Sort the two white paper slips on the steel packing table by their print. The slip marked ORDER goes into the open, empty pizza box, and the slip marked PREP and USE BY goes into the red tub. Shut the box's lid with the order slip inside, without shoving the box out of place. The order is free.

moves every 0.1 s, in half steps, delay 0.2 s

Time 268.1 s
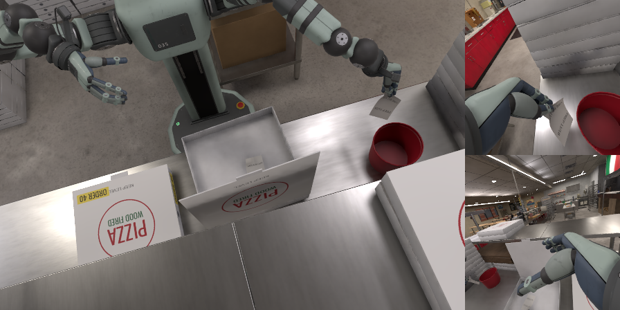C567 R416663364589544508514490401081t513490603i518589604m503590605r489590602e315679409 L583736389519589458431482430000t513468605i519458605m503462605r489462602e498668430

L513492448518542480500
L511492447519540483500
L511496445519540483500
L512500443518542482500
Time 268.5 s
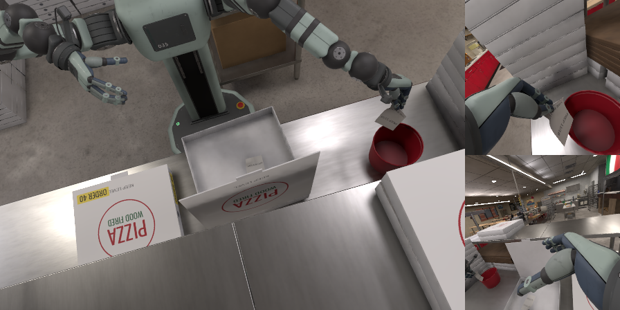C567 R416663364589544508514490401081t513490603i518589604m503590605r489590602e315679410 L586734376520592467410504457000t513467605i519458605m503462605r489462602e496674424

L513502448515538483500
L511504453515532485500
L508506465512522489500
L505504476506514493500
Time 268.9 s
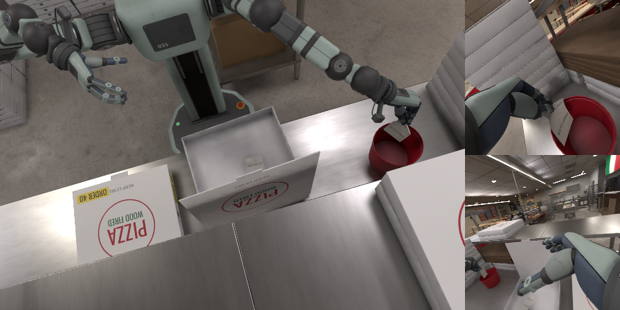C567 R416663364589544508514490401081t513490603i518589604m503590605r489590602e315679410 L589734364523594474403519486000t513467605i519458605m503462605r489462602e497681419

L503500490501508496500
L500498500
hold
hold
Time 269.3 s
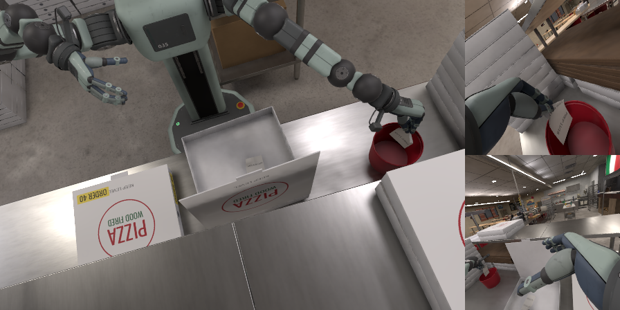C567 R416663364589544508514490401081t513490603i518589604m503590605r489590602e315679410 L591735359524594476403524496000t513467605i519458605m503462605r489462602e499686417

L499510502
L499526502
L501546502
L501562502
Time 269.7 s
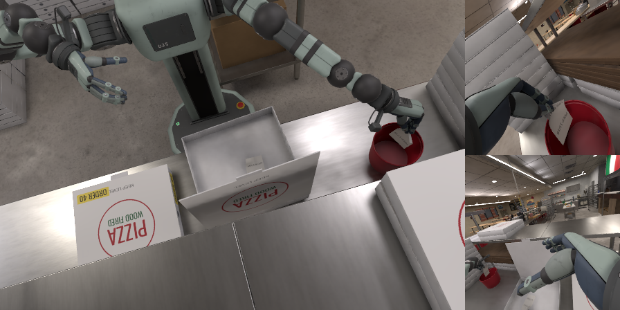C567 R416663364589544508514490401081t513490603i518589604m503590605r489590602e315679410 L590737359525594476403524496000t513467605i519458605m503462605r489462602e499687417

L501572502
L501574504
L499568504
L499556504
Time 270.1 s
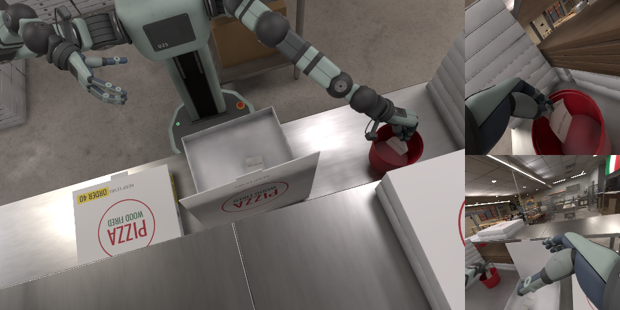C567 R416663364589544508514490401081t513490603i518589604m503590605r489590602e315679410 L591750359525594476403524496000t513467605i519458605m503462605r489462602e500692415

L499538504t500492497i499502499m500497500r500495501e501532490
L499522504t500504499i499490501m500488501r499488501
Lt499512499i500485500m500484501r500482500
Lt500514500i500482501m501480501r500487500
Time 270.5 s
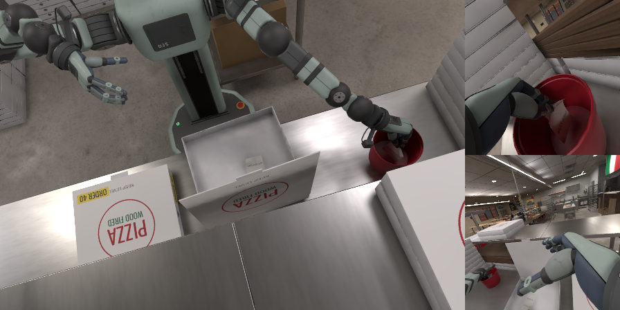C567 R416663364589544508514490401081t513490603i518589604m503590605r489590602e315679410 L591761359525594476403524496000t513467605i518458605m503461605r489460602e501699413

Lt500511500i500486499m500488500r501492499
Lt500505500i500494499r501494500
Lt500501500
Lr500497500
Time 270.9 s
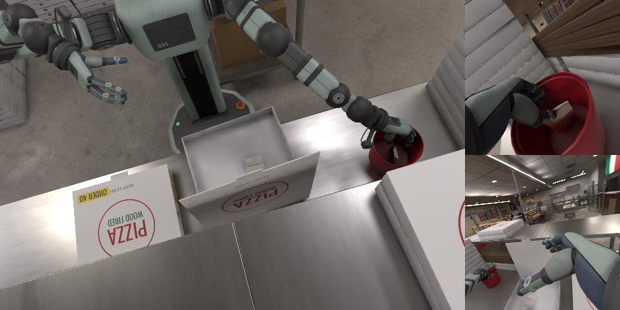C567 R416663364589544508514490401081t513490603i518589604m503590605r489590602e315679410 L591762359525594476403524496024t513479605i518442606m503443606r489445602e501700413

hold
R507500498499500502500 L497492503
R517504490499500504500 L497482503
R533508480500500506500 L496470505
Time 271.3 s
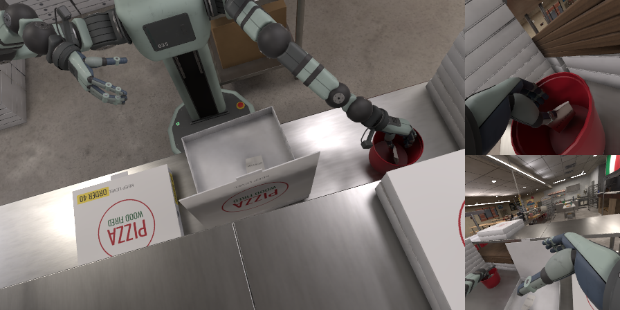C567 R416663364589544508514490401081t513490603i518589604m503590605r489590602e315679410 L591762359525594476403524496026t513480605i518441605m503441605r490441602e501700413

R546512471500500508500 L496456507t500501500i500499500m500499500r500498500
R561516461499502512500 L494438507t500503500i500497500m500497500r500496500
R571518454498502516500 L491426508t500501500i500499500m500499500r500499500
R579520450495504519500 L491426510t500504500i500496500m500496500r500497500
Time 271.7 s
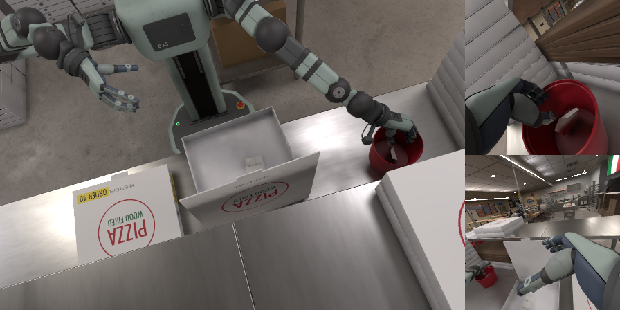C567 R424666359587549508514490402081t513490603i518589604m503590605r489590602e321675407 L590754359525594476403524496027t513480605i518441606m503441605r490440602e500696413

R581522448493504519500 L493434510t500501500i500499500m500499500r500499500
R583522449490504520500 L494450507t500504500i500496500m500496500r500496500
R584520447486504521500 L496466507t500506500i500494500m500494500r500494500
R582520446482504520500 L498482506t500506500
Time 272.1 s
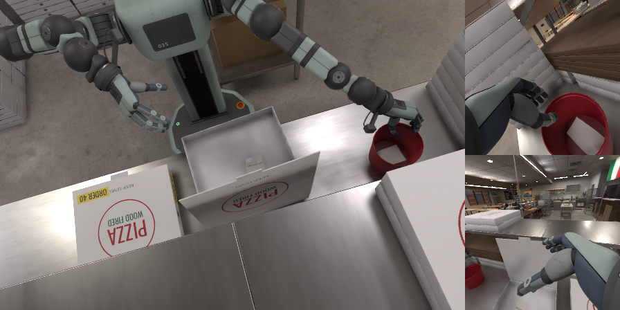C567 R441671347579561504514488402081t513490603i518589604m503590605r489590602e339667401 L589740361525594476403524496033t513483605i518438606m503438605r490437602e497686416

R581522448478502521500 L499494504
R581522448475500522500
R579522450473500521500
R576522451472500519500
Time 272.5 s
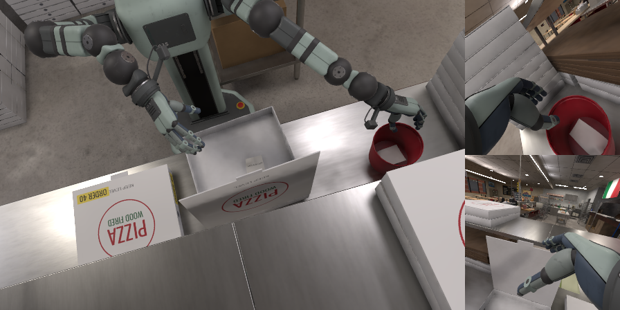C567 R459676335568573493515476404081t513490603i518589604m503590605r489590602e362664399 L589737361524594476403524496044t512489605i518432606m503432606r490432602e496684417

R574522452470498518500
R561518459473496515500
R549514468476498512500
R529510477481498509500
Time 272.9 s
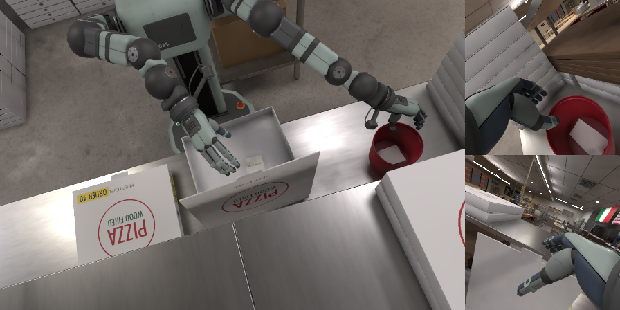C567 R476681324557579478522459411081t513490603i518589604m503590605r489590602e386668399 L589737361524594476403524496044t512489605i518432606m503432606r490432602e496684417

R518506488488498505500
R505502495
R498500501498500499500
hold
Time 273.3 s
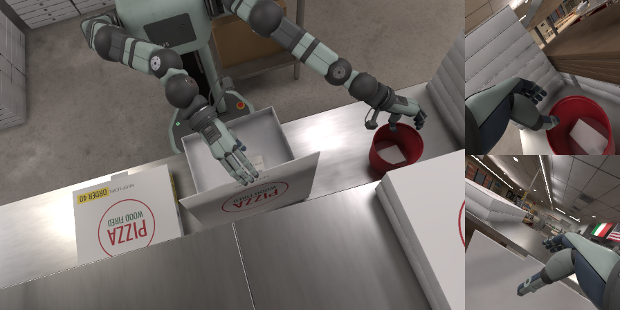C567 R483683319552579469526451417081t513490603i518589604m503590605r489590602e400675401 L589737361524594476403524496044t512489605i518432606m503432606r490432602e496684417

hold
hold
hold
R491512502 L491496508498498499500t500501500i500499500m500499500r500499500
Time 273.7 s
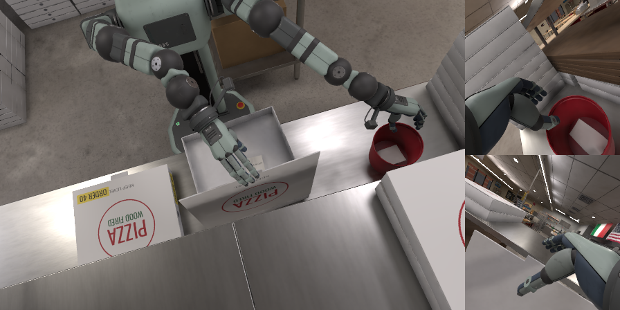C567 R483683318552579469526450417081t513490603i518589604m503590605r489590602e400675401 L589737361525594476403524496044t512489605i518432606m503432606r490432602e496684417

R487526502 L483492516496494501500
R480544505 L470486525492488500500t500503500i500497500m500497500r500497500
R473554513e454498472 L461484535488484499500t500501500i500499500m501499500r500499500
R472550534503502503500e453494483 L453480543484478498500t500504500i500496500m501496500r500496500
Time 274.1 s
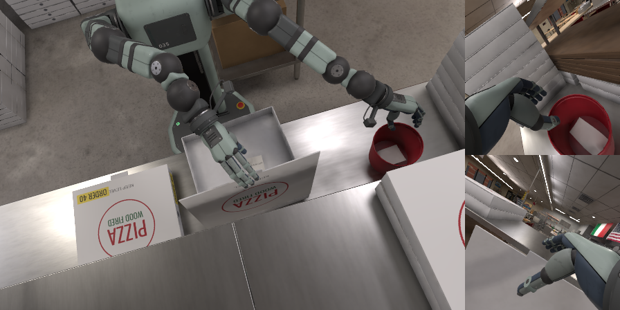C567 R483686318552579469526450417081t513490603i518589604m503590605r489590602e397674399 L588737363525594475403524493045t512490605i518432606m503431606r490431602e494682417

R470536554509502505500 L448478550484476499500t500502500i500499500m500499500r500499500
R468520576510502507500 L449478554484474499500t500505500i500496500m500496500r500495500e447464512
R462512591514504508500 L449480554481474501500t500502500i500499500m500499500r500498500e447468512
R459514594514504508500 L453480547484478499500t500505500i500495500m500495500r500495500e452474514
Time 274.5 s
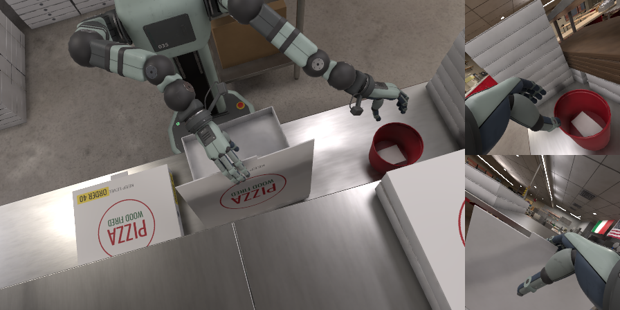C567 R476697326550582472526455415081t513490603i518589604m503590605r489590602e386671396 L577732372531590468406523474052t512493605i518428606m503428606r489428602e484673420

R455520591514504508500 L460482539486480498500t500502500i500498500m500498500r500499500
R456530587514506508500 L470488527492486500500t500505500i500495500m500495500r500496500
R459538584514506508500 L481494517496492501500t500506500i499495500m500494500r500495500
R466546582512504508500 L491498510498496501500r500495500
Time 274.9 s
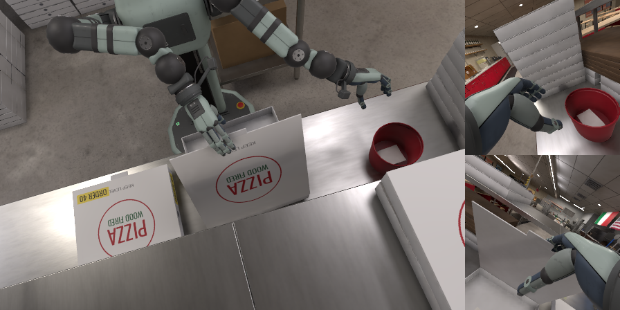C567 R468701346545587479525465410081t513490603i518589604m503590605r489590602e376664400 L568729381537585463412519457059t512496605i518425606m503425606r489424602e473666423

R471552581510504507500
R477558581509502507500
R480564578507502504500e506502500
R482570572505500504500
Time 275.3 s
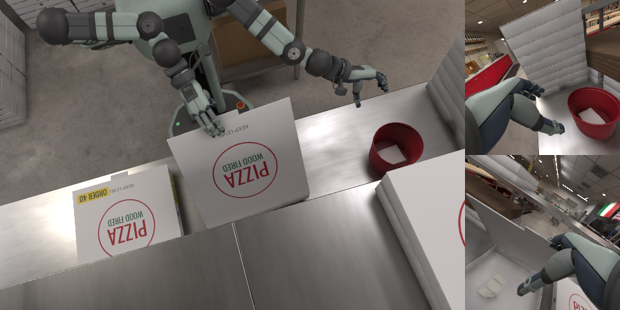C567 R461712363540590485523474406081t513490603i518589604m503590605r489590602e371660404 L567728382537585462413518454070t512502605i517420606m503419606r489420602e471664425

R483576566503498503500
R487582559504498501500
R490588551504496501500 L498498501
R490592543504496501500
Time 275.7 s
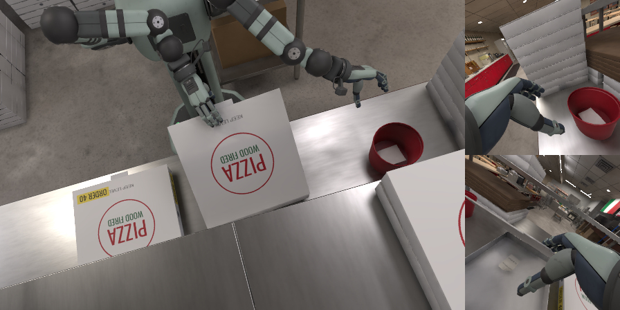C567 R457727378538592488524478406081t513490603i518589604m503590605r489590602e374660404 L567728382537585462413518454070t512502605i517420606m503419606r489419602e471664425

R491594539504496501500e552534477
R491596531502496499500
R491594524502496499500
R493588519502496499500
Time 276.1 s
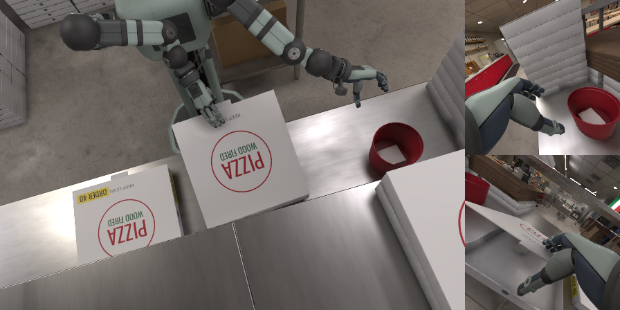C567 R455745387537592491526480406081t513490603i518589604m503590605r489590602e384664402 L567728382537585462413518454070t512502605i517420606m503419606r489419602e471664425

R494580515502498499500
R495566511502498499500
R496548507
R496530505
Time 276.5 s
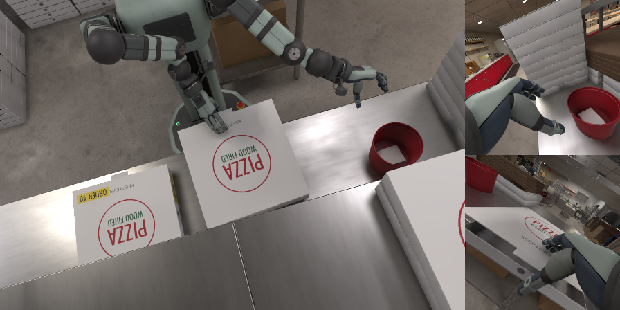C567 R454765391538592494529482406081t513490603i518589604m503590605r489590602e396674398 L567728382537585463413518454070t512502605i517420606m503419606r489419602e471664425

R497518503501500498500e503522488
R497508503
hold
hold
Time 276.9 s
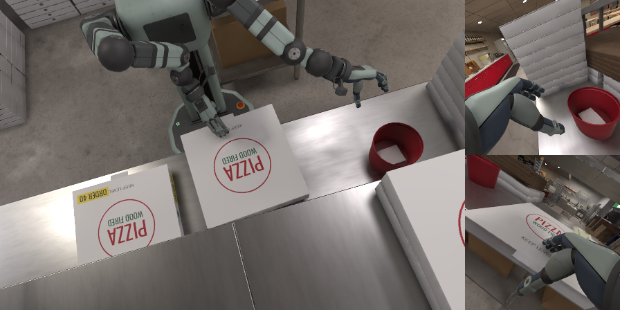C567 R454772391539592495529482406081t513490603i518589604m503590605r489590602e400680397 L567728382537585462413518454070t512502605i517420606m503419606r489419602e471664425

R498498501
hold
hold
R498502501
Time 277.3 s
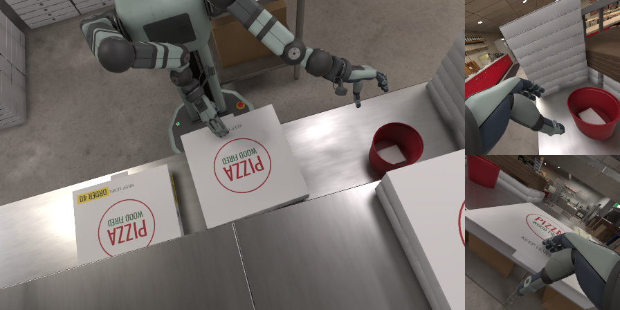C567 R454773391539592495529482406081t513490603i518589604m503590605r490590602e400681396 L567728382537585462413518454070t512502605i517420606m503419606r489419602e471665425

R497506503
R497504503
hold
hold
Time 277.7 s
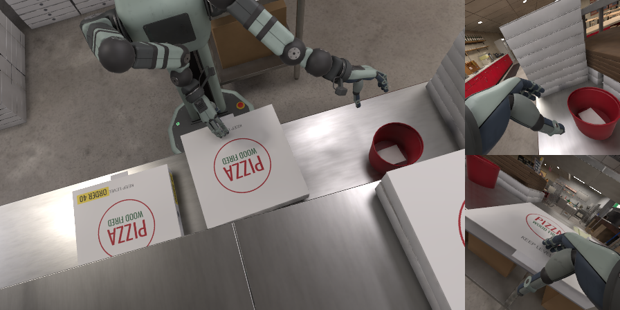C567 R454773391540592494529482406081t513490603i518589604m503590605r490591602e400681396 L567728382537585462413518454070t512502605i517420606m503419606r489419602e471665425

R498492501
R496478501r499498501
R492454500
R484436499r500499500
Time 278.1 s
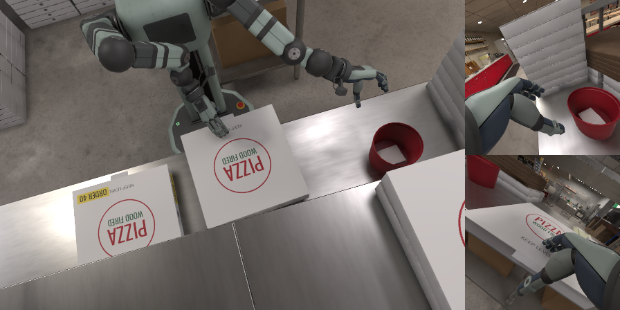C567 R454772391539592494529482406081t513490603i518589604m503590605r490590602e400681397 L567729382537585463413518454070t512502605i517420606m503419606r489419602e471665425

R470426496r500501500
R459422490
R454424487r500501500
R454434487e402472499
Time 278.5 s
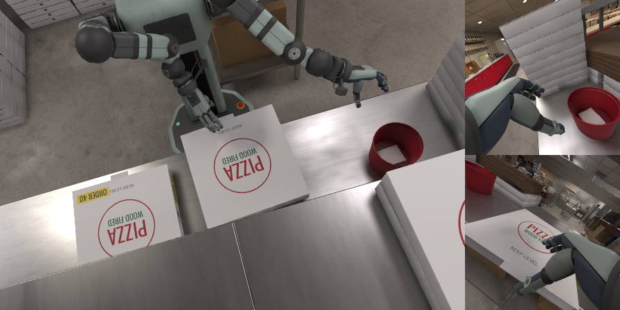C567 R450759390539592495529482406081t513490603i518589604m503590605r489590602e390671398 L567728382537585462413518454070t512502605i517420606m503419606r489419602e471665425

R463450492e423484499
R474468495e450492500
R488484499e475498501
R498494501e492502500
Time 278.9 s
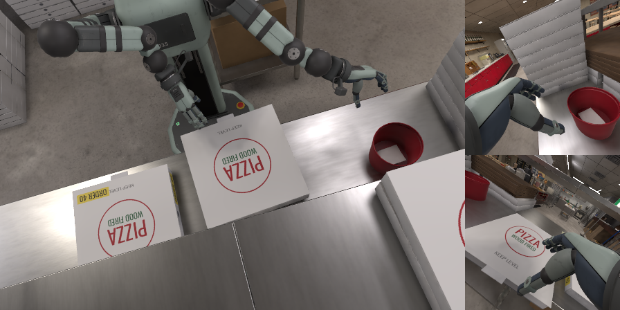C567 R441746387540592495529482406081t513490603i518589604m503590605r489590602e370664399 L566728382537585463413518455070t512502605i517420606m503419606r489419602e471664425

Re499504498
hold
hold
hold
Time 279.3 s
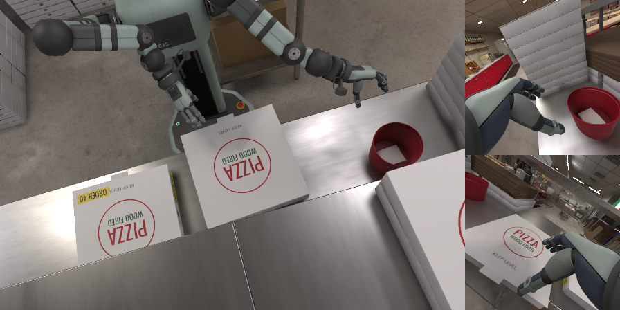C567 R441745387539592495529483406081t513490603i518589604m503590605r489590602e367663399 L567728382537585463413518454070t512502605i517420606m503419606r489419602e471664425

R497500503
hold
R497498503
hold
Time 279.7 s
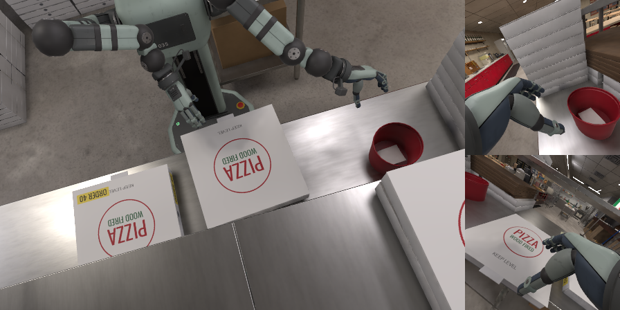C567 R441745387539592495529483406081t513490603i518589604m503590605r489590602e367663399 L567728382537585463413518454070t512502605i517420606m503419606r489419602e471664425

hold
hold
hold
hold
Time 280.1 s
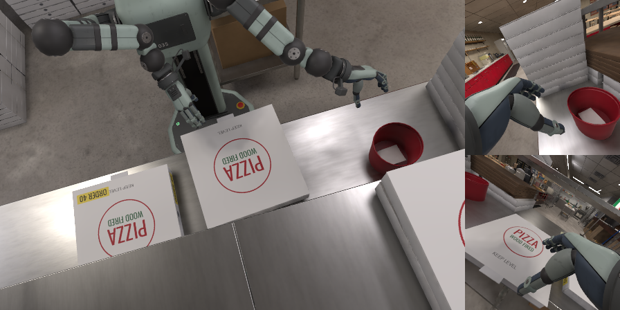C567 R440745387539592495529483406081t513490603i518589604m503590605r489590602e367663399 L567728382537585462413518455070t512502605i517420606m503419606r489419602e471664425

hold
hold
hold
hold
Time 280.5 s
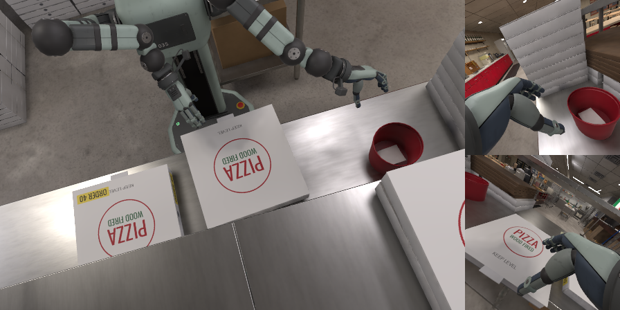C567 R440745387539592495529483406081t513490603i518589604m503590605r489590602e367663399 L567728382537585463413518455070t512502605i517420606m503419606r489419602e471664425

hold
hold
hold
hold
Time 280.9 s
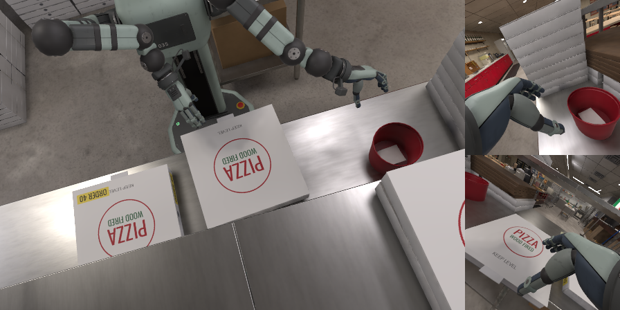C567 R440745387539592495529483406081t513490603i518589604m503590605r489590602e367663399 L567728382537585463413518454070t512502605i517420606m503419606r489419602e471664425

hold
hold
hold
hold
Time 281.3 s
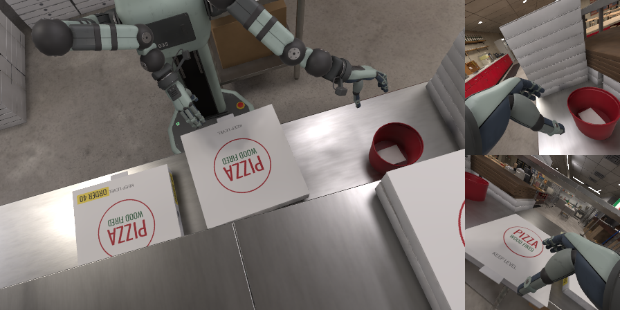C567 R440745387539592495529483406081t513490603i518589604m503590605r489590602e367663399 L567728382537585463413518454070t512502605i517420606m503419606r489419602e471664425

done
